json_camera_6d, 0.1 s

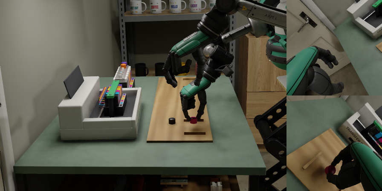R 167 72 1371, 4 95 29, -98 10 -18, 8, tips 15 29 124, 15 62 125, 7 44 66, -10 41 58, -21 40 53. L 111 -38 1067, 5 96 29, 99 -2 -10, 43, tips 15 -18 125, 24 -76 125, 6 -76 125, -10 -40 66, -21 -39 59. Base. Camera 528, -4 -96 -29
{"right": {"position": [0.167, 0.072, 1.371], "rotation": [0.198, 0.281, -0.939, -0.979, 0.100, -0.177], "gripper": 0.008, "thumb": [0.015, 0.029, 0.124], "index": [0.015, 0.062, 0.125], "middle": [0.007, 0.044, 0.066], "ring": [-0.010, 0.041, 0.058], "little": [-0.021, 0.040, 0.053]}, "left": {"position": [0.111, -0.038, 1.067], "rotation": [0.092, -0.294, 0.951, 0.995, -0.018, -0.101], "gripper": 0.043, "thumb": [0.015, -0.018, 0.125], "index": [0.024, -0.076, 0.125], "middle": [0.006, -0.076, 0.125], "ring": [-0.010, -0.040, 0.066], "little": [-0.021, -0.039, 0.059]}, "base": [0.000, 0.000, 0.000]}

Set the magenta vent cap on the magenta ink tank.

{"right": {"position": [0.141, 0.041, 1.407], "rotation": [0.173, 0.283, -0.943, -0.984, 0.093, -0.152], "gripper": 0.000, "thumb": [0.016, 0.047, 0.119], "index": [0.018, 0.045, 0.119], "middle": [0.007, 0.044, 0.064], "ring": [-0.010, 0.041, 0.058], "little": [-0.021, 0.041, 0.052]}, "left": {"position": [0.111, -0.038, 1.067], "rotation": [0.092, -0.293, 0.952, 0.995, -0.018, -0.101], "gripper": 0.043, "thumb": [0.015, -0.018, 0.125], "index": [0.023, -0.075, 0.125], "middle": [0.006, -0.076, 0.125], "ring": [-0.010, -0.040, 0.066], "little": [-0.021, -0.039, 0.059]}, "base": [0.000, 0.000, 0.000]}
